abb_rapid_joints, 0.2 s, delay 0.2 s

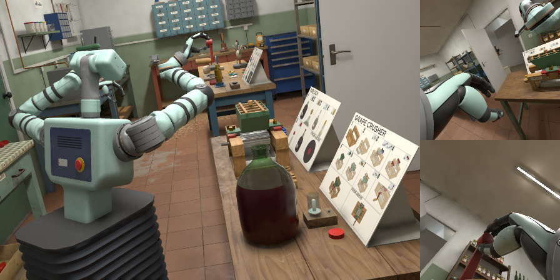R joints 110 30 -59 77 10 -122 112, 669 -94 1300, 80 -59 -8, 1 -13 99, 20, tips 14 24 105, 20 57 105, 5 57 105. L joints -4 97 54 128 112 -64 67, 450 277 1121, 32 -40 -86, -92 8 -37, 36, tips 13 -15 104, 20 -63 105, 5 -64 106. Torso joints 154. Base. Camera -802 -1243 1409, 74 61 -27, 60 -79 -15
T_ROB_R: MoveAbsJ [110.2,30.5,-58.8,77.2,9.9,-122.1,111.8], vmax, fine, tool0;
T_ROB_R: g_MoveTo 19.9;
T_ROB_R: Set_thumb [14.1,24.3,104.9];
T_ROB_R: Set_index [20.2,56.5,105.1];
T_ROB_R: Set_middle [4.7,57.0,105.1];
T_ROB_L: MoveAbsJ [-3.9,96.8,54.2,128.1,111.8,-64.3,66.5], vmax, fine, tool0;
T_ROB_L: g_MoveTo 35.7;
T_ROB_L: Set_thumb [12.6,-15.2,104.4];
T_ROB_L: Set_index [20.1,-63.1,105.1];
T_ROB_L: Set_middle [5.1,-63.8,105.5];
Set_torso [153.7];
Set_base [0.0,0.0,0.0];

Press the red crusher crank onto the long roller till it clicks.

T_ROB_R: MoveAbsJ [102.3,26.5,-58.7,80.8,6.0,-129.0,116.8], vmax, fine, tool0;
T_ROB_R: g_MoveTo 5.3;
T_ROB_R: Set_thumb [14.6,38.2,100.9];
T_ROB_R: Set_index [19.4,51.3,103.9];
T_ROB_R: Set_middle [5.2,50.3,102.8];
T_ROB_L: MoveAbsJ [-4.0,96.8,54.0,128.2,111.6,-64.1,66.6], vmax, fine, tool0;
T_ROB_L: g_MoveTo 35.9;
T_ROB_L: Set_thumb [12.7,-14.4,104.5];
T_ROB_L: Set_index [20.1,-62.7,105.0];
Set_torso [154.7];
